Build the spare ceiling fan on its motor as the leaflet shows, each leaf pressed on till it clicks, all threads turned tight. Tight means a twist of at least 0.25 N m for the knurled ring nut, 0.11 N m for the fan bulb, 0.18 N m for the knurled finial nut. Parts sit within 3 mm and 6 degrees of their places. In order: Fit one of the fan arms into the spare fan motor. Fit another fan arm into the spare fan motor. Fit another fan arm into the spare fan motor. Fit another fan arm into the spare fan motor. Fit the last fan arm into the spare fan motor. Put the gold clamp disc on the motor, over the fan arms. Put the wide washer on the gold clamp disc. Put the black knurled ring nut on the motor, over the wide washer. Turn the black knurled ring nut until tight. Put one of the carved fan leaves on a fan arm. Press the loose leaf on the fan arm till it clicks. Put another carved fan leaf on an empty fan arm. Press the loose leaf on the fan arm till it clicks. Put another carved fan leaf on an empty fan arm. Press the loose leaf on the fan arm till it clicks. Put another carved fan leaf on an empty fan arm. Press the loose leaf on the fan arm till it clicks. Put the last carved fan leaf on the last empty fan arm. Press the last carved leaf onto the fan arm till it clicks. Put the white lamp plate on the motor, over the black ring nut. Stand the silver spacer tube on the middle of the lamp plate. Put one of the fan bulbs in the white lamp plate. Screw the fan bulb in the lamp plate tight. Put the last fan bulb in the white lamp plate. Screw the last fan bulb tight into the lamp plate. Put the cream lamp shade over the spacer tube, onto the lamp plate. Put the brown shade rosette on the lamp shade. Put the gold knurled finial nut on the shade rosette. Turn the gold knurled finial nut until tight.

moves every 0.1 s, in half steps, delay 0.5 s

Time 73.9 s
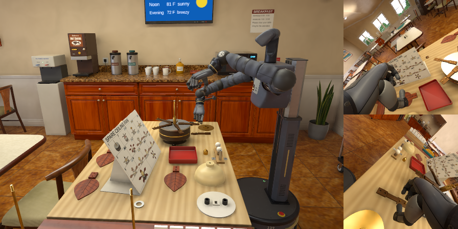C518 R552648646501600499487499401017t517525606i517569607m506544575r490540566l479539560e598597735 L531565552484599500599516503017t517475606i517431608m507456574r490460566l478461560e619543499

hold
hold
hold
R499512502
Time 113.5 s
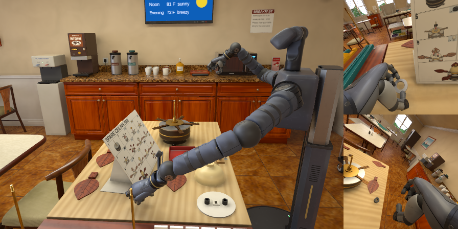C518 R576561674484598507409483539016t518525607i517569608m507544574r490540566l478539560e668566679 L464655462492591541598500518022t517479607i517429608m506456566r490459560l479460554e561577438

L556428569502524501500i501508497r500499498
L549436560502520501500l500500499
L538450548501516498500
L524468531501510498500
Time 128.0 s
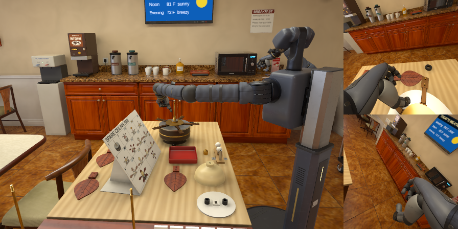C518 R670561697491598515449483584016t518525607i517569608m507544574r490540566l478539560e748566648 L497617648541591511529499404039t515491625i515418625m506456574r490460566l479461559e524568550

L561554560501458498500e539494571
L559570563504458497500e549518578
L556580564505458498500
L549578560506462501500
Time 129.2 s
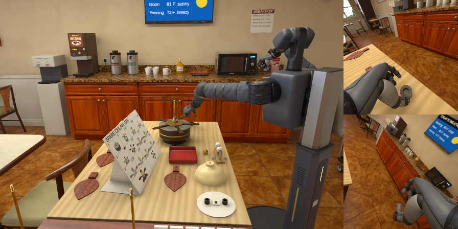C518 R671561697491598515449483584016t518525607i517569608m507544574r490540566l478539560e747566648 L538647689522589540588500452037t515489625i515418625m507456574r490460567l479461559e545572584

L500530500
L500544500e519526508
L498548499e520528509
L501542498
L500530500
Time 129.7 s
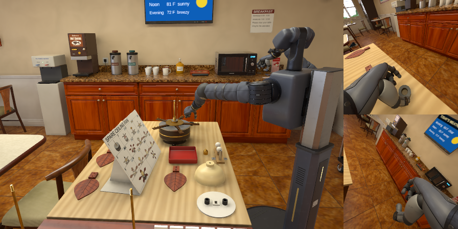C518 R670561697491598515449483584016t518525607i517569608m507544574r490540566l478539560e747566648 L538648689520589541589500454037t515489625i515418625m507456574r490460567l479461559e547573585

L500514500
hold
hold
hold
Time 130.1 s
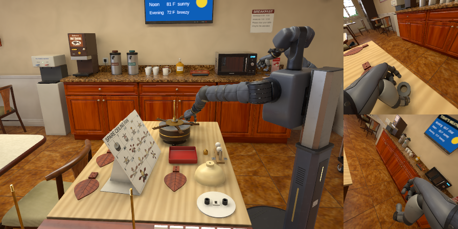C518 R670561697491598515449483584016t518525607i517569608m507544574r490540566l478539560e748566647 L538656689521589540589500454037t515489625i515418625m507456574r490460567l479461559e550578586

Lt500497500i500504500
Lt500496500i500505500
Li500505500
Lt500496500i500505500
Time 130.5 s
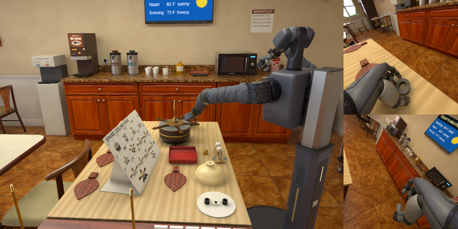C518 R670561697491598515449483584016t518525607i517569608m507544574r490540566l478539560e748566647 L538661689521589540589500454037t515489625i515418625m507456574r490460567l479461559e552581586

Lt500496500i500505500
Lt500496500i500505500
Lt500500499i500501500
Lt501492499i501507499m500500499r500500499
Lt501484497i502515497m500500497r500500497l500500497
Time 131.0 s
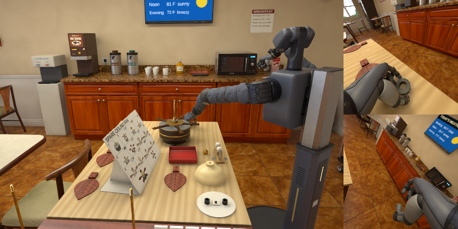C518 R670561697491598515449483584016t518525607i517569608m507544574r490540566l478539560e748566647 L538661689520589540589500455032t515486625i515422625m507456574r490460567l479461559e551581586

Lt501479496i502520495
Lm500500497r500500497l501500497
Lt501480496i502521495m500500497r500500497l501499498
Lm500500497r500500497l501499498
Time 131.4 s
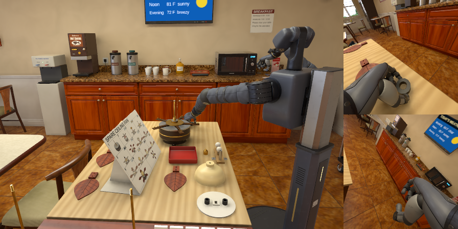C518 R670561697491598515449483584016t518525607i517569608m507544574r490540566l478539560e748566647 L538661689520589540589500455028t515484624i515426626m507456574r490460566l479461559e551581586

Lt502479496m500500497r500500497l500500498
Lm500500497r500500497l500500498
L500496500
L500472500501502498500m500500497r500499498l500499498
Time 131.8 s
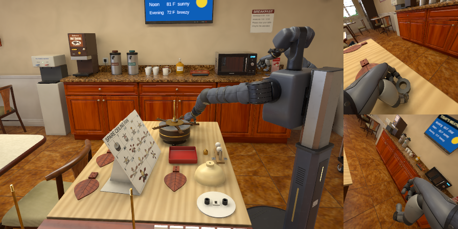C518 R670561697491598515449483584016t518525607i517569608m507544574r490540566l478539560e748566648 L538661689520589540589500455025t515482624i515427625m507456571r490460563l479461556e552581586

L499440502501504498500
L497410501500510500500e466436484
L498394499498516499500m500499498r500499499l500499499e465424481
L498386499498518499500
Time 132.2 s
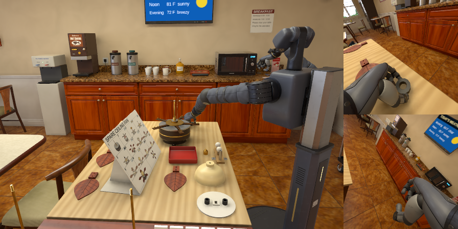C518 R670561697491598515449483584016t518525607i517569608m507544574r490540566l478539560e748566647 L538661689520589540589500454025t515482624i514427625m507456567r490460559l479460553e552581586

L500386500500518500500
L499386497500518500500r499499499
L497386494500518500500e478440473
L491386486500518500500e478442468
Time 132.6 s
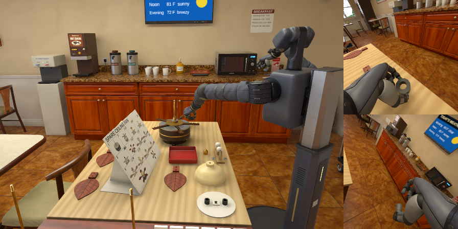C518 R670561697491598515449483584016t518525607i517569608m507544574r490540566l478539560e748566647 L537646689523589540587500450025t515482624i514427625m507456564r490459558l478459552e547573584

L488388480498518499500e479450464
L482394466498518499500e473458454
L474404450500518500500e467464444
L462426432500518500500e460478426
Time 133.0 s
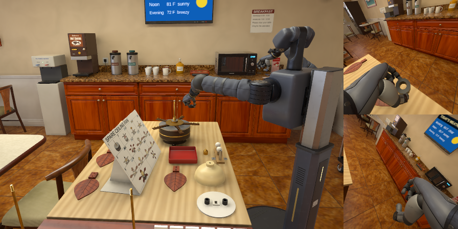C518 R670561697491598515449483584016t518525607i517569608m507544574r490540566l478539560e748566647 L537621689528589536579500439026t515482624i514427625m507455563r490458556l478458551e540559579

L454450416501518498500e457492416
L449476405499518497500e457506407
L447492399498518499500e461514402
L445500398500518500500
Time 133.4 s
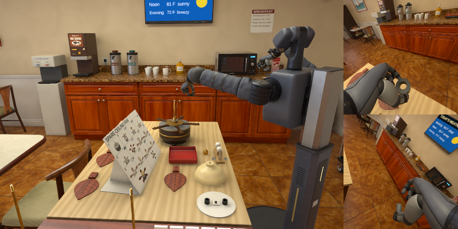C518 R671561697491598515449483584016t518525607i517569608m507544574r490540566l478539560e748566647 L535598683532589532570500429026t515482624i514427625m507455563r490458556l478458551e535548571

L445502398500518500500
L445504398498518499500
L447502399498518499500
L447502399498518499500e494520422
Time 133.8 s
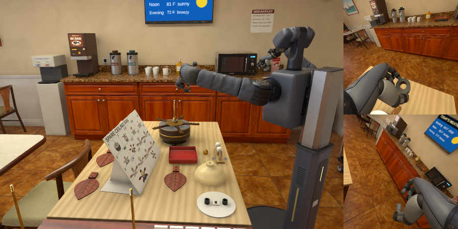C518 R670561697491598515449483584016t518525607i517569608m507544574r490540566l478539560e748566647 L525588664536589527560500420026t515482624i514427625m507455563r490458556l478458551e526545553

L450502403498518499500t501479496r500499499e499516429
L461506425500514500500e500514448
L474510450500508500500e501510469
L487508477498504499500
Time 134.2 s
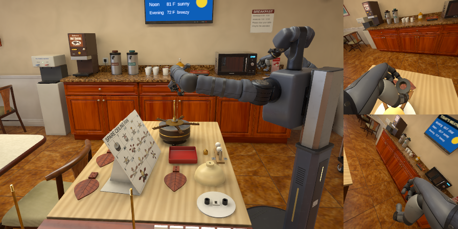C518 R670561697491598515449483584016t518525607i517569608m507544574r490540566l478539560e748566647 L513588642539589522549500413026t515482624i514427625m507455563r490458556l478458551e520550533

hold
hold
hold
L501520498
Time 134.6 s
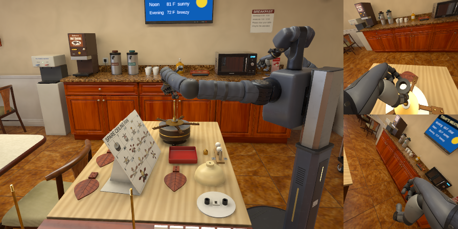C518 R670561697491598515449483584016t518525607i517569608m507544574r490540566l478539560e748566647 L504589624542589518540500408026t515482624i514427625m507455563r490457556l478458551e519554518

L501544498
L500564500502500501500
L500574500
L501578498
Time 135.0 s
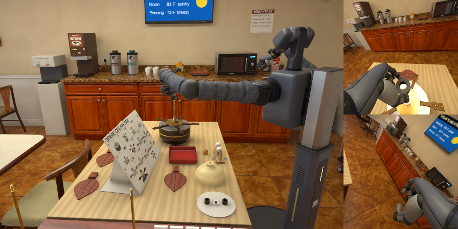C518 R670561697491598515449483584016t518525607i517569608m507544574r490540566l478539560e748566648 L503590622542589517539499408026t514482624i514427625m507455563r490457556l478458551e519555517

L501576498e499518502
L500562500502500501500e498510504
L500544500e501512503
L500524500e501508498
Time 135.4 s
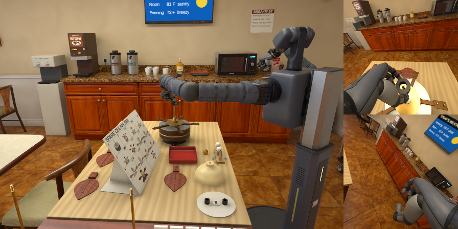C518 R670561697491598515449483584016t518525607i517569608m507544574r490540566l478539560e748566648 L503600622542589518539500408026t514482624i514427625m507455563r490457556l478458551e519558516

hold
hold
hold
L501510498
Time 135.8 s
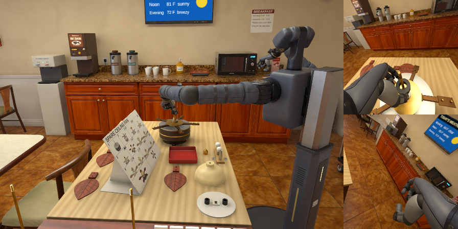C518 R670561697491598515449483584016t518525607i517569608m507544574r490540566l478539560e748566647 L503615622542589518538501408026t514482624i514427625m507455563r490457556l478458551e519561517

L501518498
L500514500501500498500
hold
hold
hold
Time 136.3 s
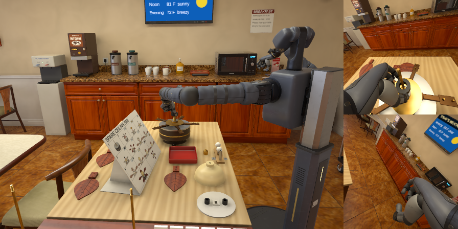C518 R670561697491598515449483584016t518525607i517569608m507544574r490540566l478539560e748566648 L503617622542589518539501408026t514482624i514427625m507455563r490457556l478458551e519563517

L500502500
L500506500
L500510500
L500512500
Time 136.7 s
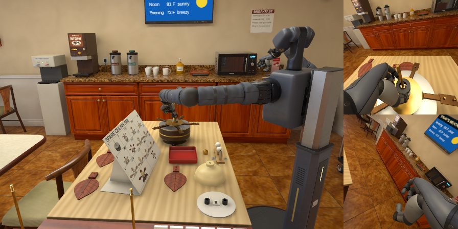C518 R670561697491598515449483584016t518525607i517569608m507544574r490540566l478539560e748566648 L503620622542589519538501408026t514482624i514427625m507455563r490457556l478458551e519564517

L501512498
L501510498501500503500
L500510500
L498512499
L500512500
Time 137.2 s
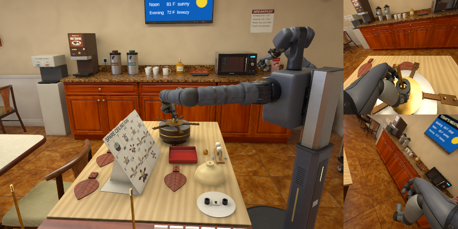C518 R670561697491598515449483584016t518525607i517569608m507544574r490540566l478539560e748566648 L503621622542589519538501408026t514482624i514427625m507455563r490457556l478458551e519564517

hold
Lt500482496i503518495
L500504500t500481496i504520495
Lt500480496i504521495
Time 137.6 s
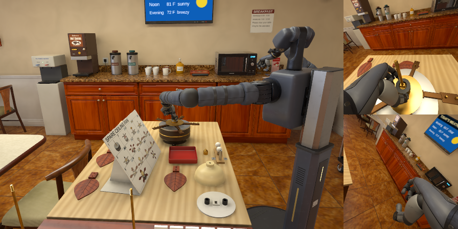C518 R670561697491598515449483584016t518525607i517569608m507544574r490540566l478539560e748566648 L503624622541589519538502408026t514482624i514427625m507455563r490457556l478458551e519565517

hold
L501504503498516499500
L500504504496540500500
L501504507496558498500
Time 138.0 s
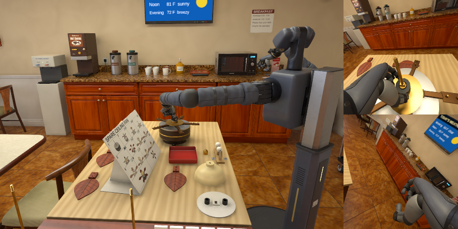C518 R670561697491598515449483584016t518525607i517569608m507544574r490540566l478539560e748566648 L503625622541589519539502408026t515482624i514427625m507455563r490457556l478458551e519566517

L501504507498570499500
L501504507500574500500
L503504506500566500500
L504504505500556500500
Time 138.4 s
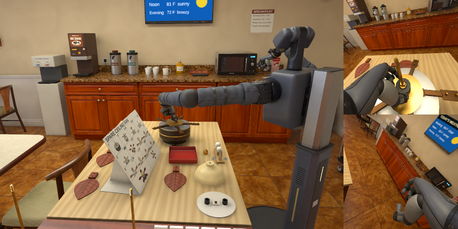C518 R671561697491598515449483584016t518525607i517569608m507544574r490540566l478539560e748566648 L503625622543589515531501405026t514482624i516427625m507455563r490457556l478458551e519566519

L504502502500534500500t501479496
hold
L501502498500504500500
hold
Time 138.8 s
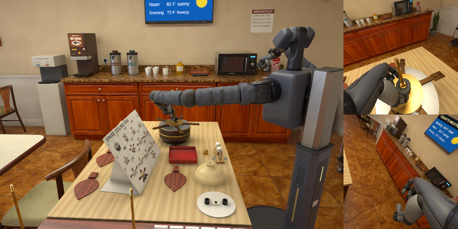C518 R671561697491598515449483584016t518525607i517569608m507544574r490540566l478539560e748566647 L503625622545589492482500402026t514482624i516428625m507455563r490457556l478458551e521571539

Lt502479496i501520495
Lt502483497i501516496
Lt501493499i501506499
L501502498500498500500t500501500i501499500
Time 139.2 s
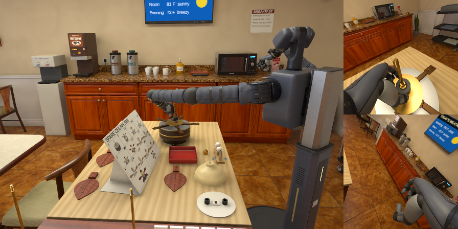C518 R670561697491598515449483584016t518525607i517569608m507544574r490540566l478539560e748566648 L503625623542589483463500407026t514482624i516428625m507455563r490457556l478458551e526572555

L499502497500482500500t500502500i501498500e480490453
L497500496500462500500t500503500i500497500
L498498492500444500500t500503500i500496500
L499498493500430500500t501503500i500495500m500501505r500501502l500501501
L499498493502422501500i499496500m500502507r500502506l501502505
